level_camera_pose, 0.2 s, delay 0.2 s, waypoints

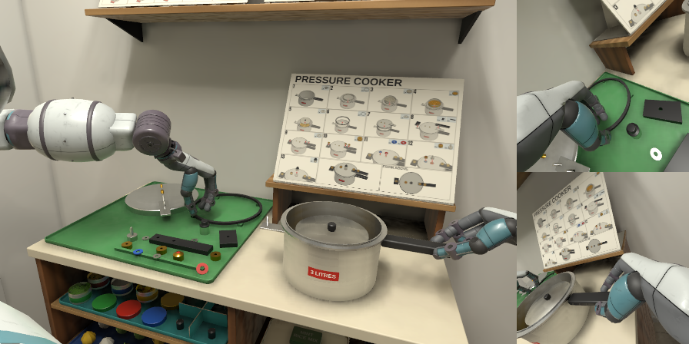R 358 345 590, -78 57 27, 33 0 94, 10, tips 22 37 153, 23 81 154, 9 55 78. L -156 402 881, -1 100 0, -65 -1 -76, 23, tips 21 -36 153, 30 -80 155, 5 -79 155. Base. Camera 455, 0 32 95, 100 -1 0
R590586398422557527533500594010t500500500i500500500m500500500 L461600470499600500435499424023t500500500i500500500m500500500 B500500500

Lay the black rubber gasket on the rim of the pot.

R589586398422557527532500595000t503530489i505470488m500500501 L461607470499600500435499424023t500500501i500501500m500501500
